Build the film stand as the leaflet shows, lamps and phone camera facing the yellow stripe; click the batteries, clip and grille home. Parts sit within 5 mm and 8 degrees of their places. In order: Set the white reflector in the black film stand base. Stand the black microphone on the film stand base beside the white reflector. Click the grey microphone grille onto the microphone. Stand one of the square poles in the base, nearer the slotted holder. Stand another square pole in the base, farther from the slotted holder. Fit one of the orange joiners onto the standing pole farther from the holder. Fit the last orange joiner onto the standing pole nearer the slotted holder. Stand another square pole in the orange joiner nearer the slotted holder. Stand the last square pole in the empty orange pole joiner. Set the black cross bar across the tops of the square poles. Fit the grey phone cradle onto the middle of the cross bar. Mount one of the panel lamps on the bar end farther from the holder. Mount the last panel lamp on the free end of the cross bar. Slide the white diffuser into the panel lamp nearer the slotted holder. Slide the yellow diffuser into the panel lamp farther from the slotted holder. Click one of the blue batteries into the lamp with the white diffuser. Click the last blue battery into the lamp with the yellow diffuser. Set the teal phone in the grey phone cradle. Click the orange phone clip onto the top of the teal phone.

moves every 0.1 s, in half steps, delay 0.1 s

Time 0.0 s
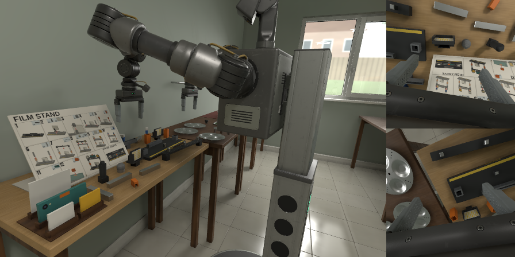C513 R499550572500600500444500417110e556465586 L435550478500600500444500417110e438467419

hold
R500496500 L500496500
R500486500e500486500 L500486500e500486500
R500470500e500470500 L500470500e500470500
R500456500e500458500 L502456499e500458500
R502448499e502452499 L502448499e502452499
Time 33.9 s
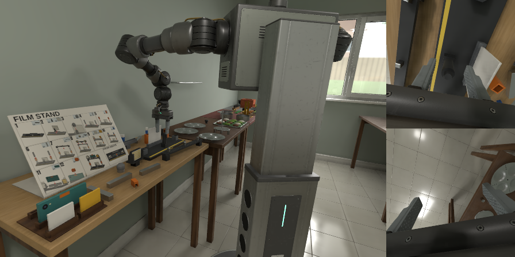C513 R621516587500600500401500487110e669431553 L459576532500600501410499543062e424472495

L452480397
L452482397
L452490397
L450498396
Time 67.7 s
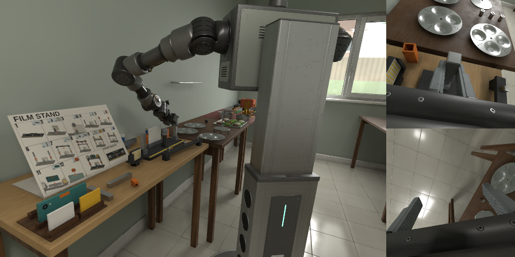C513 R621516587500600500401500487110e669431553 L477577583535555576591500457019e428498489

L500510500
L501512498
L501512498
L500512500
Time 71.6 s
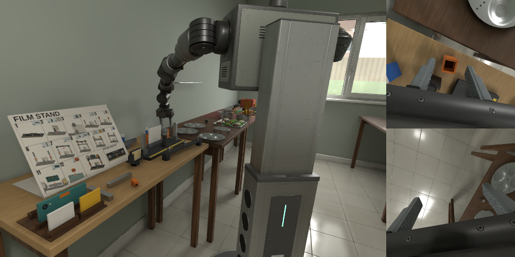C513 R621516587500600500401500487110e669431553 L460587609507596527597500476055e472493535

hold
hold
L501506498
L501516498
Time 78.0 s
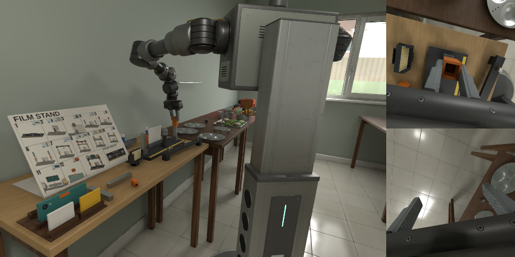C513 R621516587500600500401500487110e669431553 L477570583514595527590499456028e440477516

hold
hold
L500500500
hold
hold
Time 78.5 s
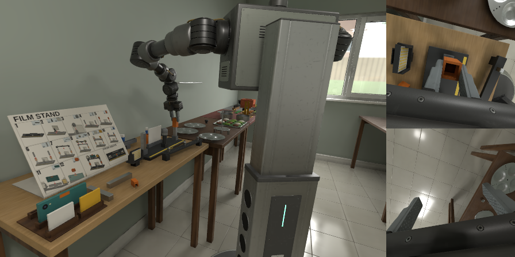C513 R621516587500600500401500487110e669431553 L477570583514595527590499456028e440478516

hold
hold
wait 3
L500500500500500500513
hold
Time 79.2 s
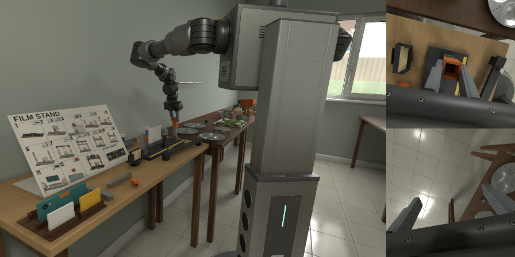C513 R621516587500600500401500487110e669431553 L477570583514595527590499456028e440478516

hold
hold
L500498500
L501490498
L499480497499502502500
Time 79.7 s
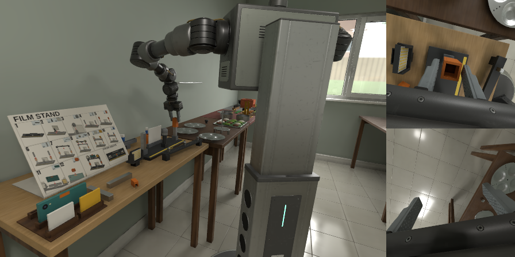C513 R621516587500600500401500487110e669431553 L477570583514595527590499456041e440477516

L497466496496506503500
L493456497492510503514
L482452491488516506500
L469462485484520510500
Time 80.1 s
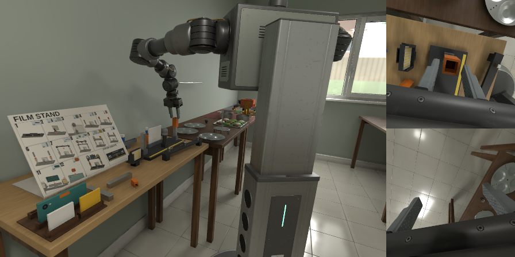C513 R621516587500600500401500487110e669431553 L476563583513596523587499451047e439471517

L453476482483526512500
L442490479482528514500
L433502474484526515500
L428510474484524515500
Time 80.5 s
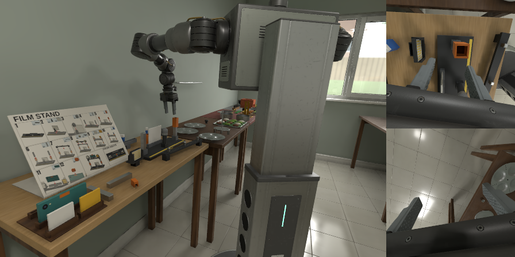C513 R621516587500600500401500487110e669431553 L466558578508599509577500436055e441466519

L428524474488520512500
L429538477491516509500
L427554476495510506500
L431566478
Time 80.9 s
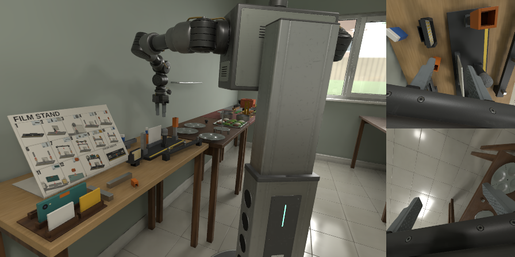C513 R621516587500600500401500487110e669431553 L449566573501600501567500426055e441469519

L433578479499502502500
L442580481
L456572485
L471560491
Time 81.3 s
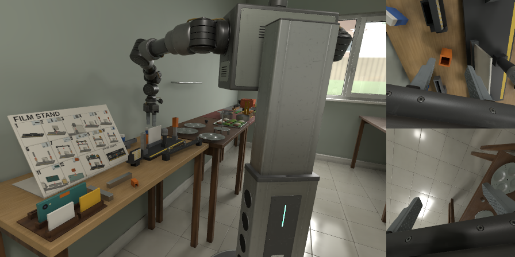C513 R621516587500600500401500487110e669431553 L437582569500600500567500425055e441479517

L485542495
L495526497
L498512499
hold
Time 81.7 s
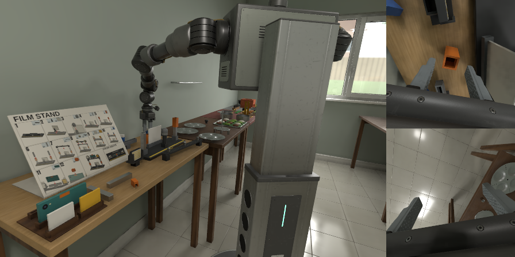C513 R621516587500600500401500487110e669431553 L435588568500600500567500425055e442483518

L500500500
hold
L500502500
L502508501
L502516501500498500500
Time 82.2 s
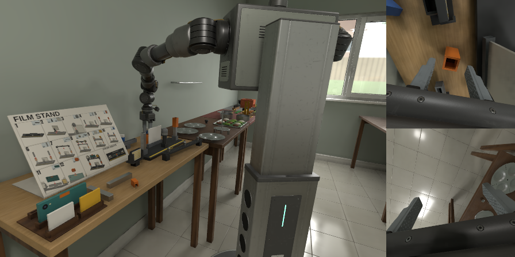C513 R621516587500600500401500487110e669431553 L435589569500600500567500425055e443484518

L502530501
L500538500
L500532500
L501524498
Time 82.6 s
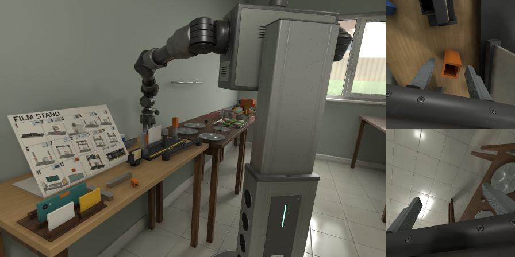C513 R621516587500600500401500487110e669431553 L435596569500600500567500426055e446489520

hold
hold
hold
L500500500500500500460
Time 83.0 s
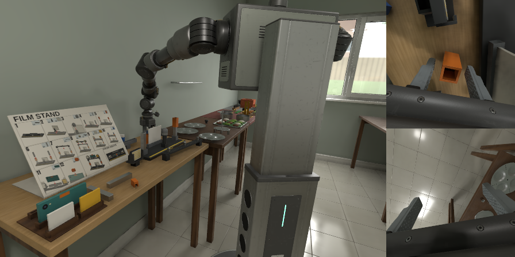C513 R621516587500600500401500487110e669431553 L435597568500600500567500426055e447490520

L499500502500500500460
L500500500500500500460
L500500500500500500460
hold
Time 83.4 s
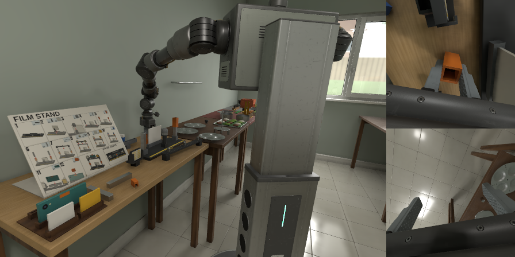C513 R621516587500600500401500487110e669431553 L435597569500600500567500426028e447490520

hold
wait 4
L501488498
L502476496
L501456489500498500500
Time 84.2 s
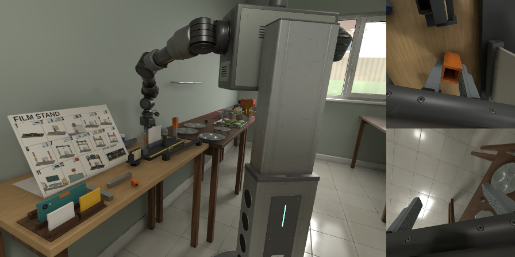C513 R621516587500600500401500487110e669431553 L435594568500600500567500426028e445488519

L503440479498494499500
L502422463500490500500
L505414449500488500500
L506414436498488499500e442436432
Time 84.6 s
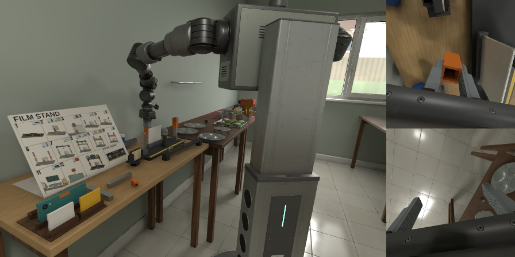C513 R621516587500600500401500487110e669431553 L436578560500600501572501431028e434477510

L509416431498486499500e448444433
L510416429498484499500e452452428
L509418427498484499500e458458422
Re500500500 L509428422498484499500e462464422
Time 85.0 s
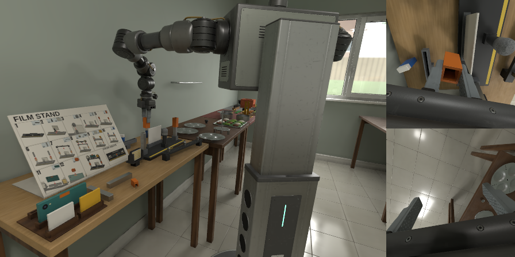C513 R621516587500600499401500487110e669431553 L438561545500600501579501439028e424466494

L509444416498484499500
L509462407498482499500
L510478401498484499500
L511496399498484499500
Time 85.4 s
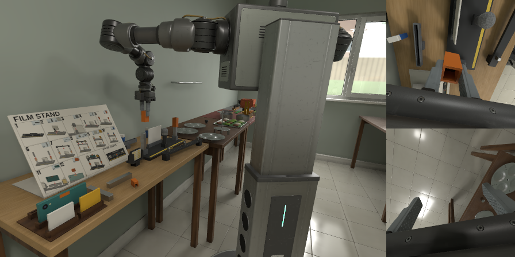C513 R621516587500600500401500487110e669431553 L439554529500600500585501448028e417463477

L510510405498486499500
L509520422498488499500
L506524445500492500500
L504524469
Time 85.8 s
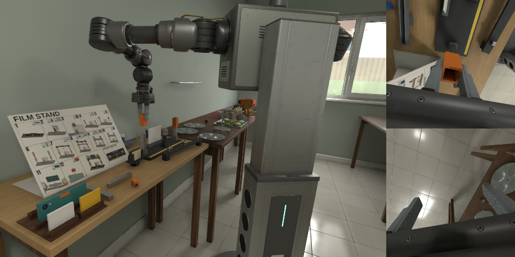C513 R621516587500600500401500487110e669431553 L441557513500600500589500455028e415466464

L502520486
L501512498
L500504500
hold
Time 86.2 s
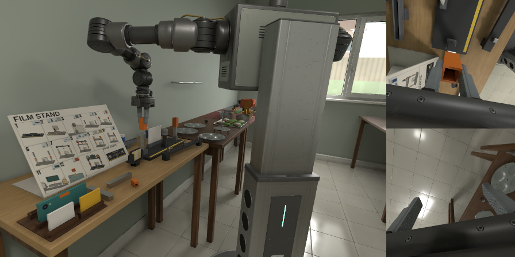C513 R621516587500600500401500487110e669431553 L441560511500600500590500455028e415467462

hold
L500500500
L500504500
L500508500500498500500
L500510500
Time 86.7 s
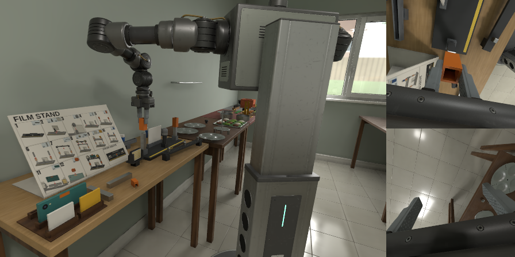C513 R621516587500600500401500487110e669431553 L441561511500600500590500456028e415467463

L500508500
L500508500
L502510501
L502510501
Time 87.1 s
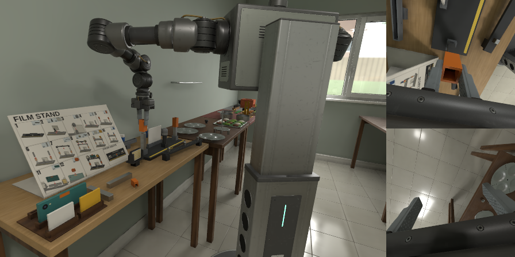C513 R621516587500600500401500487110e669431553 L442563511500600500590500456028e415467463

L500510500
L501510498
L501510498
L500510500
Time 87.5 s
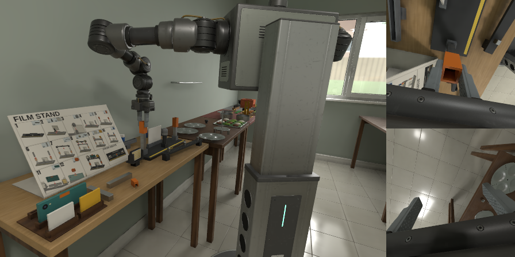C513 R621516587500600500401500487110e669431553 L442565511500600500590500456028e415468464

L500510500
L500512500
L500510500
L500510500
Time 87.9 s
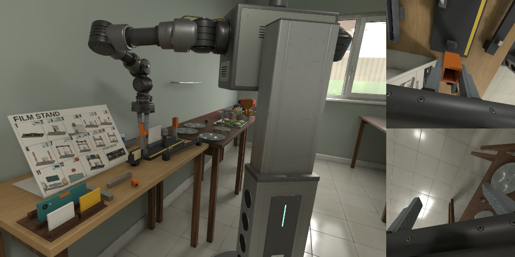C513 R621516587500600500401500487110e669431553 L441567511500600500590500456028e415469465

L500510500
L501510498
L500510500
L500510500
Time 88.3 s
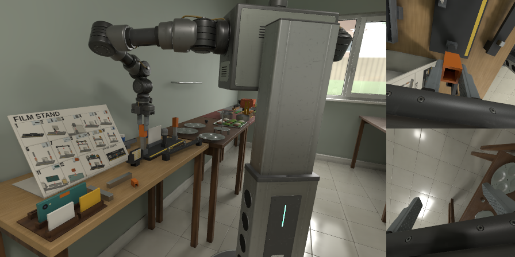C513 R621516587500600500401500487110e669431553 L441570511500600500590500456028e415469465

L500510500
L500510500
L500508500
hold
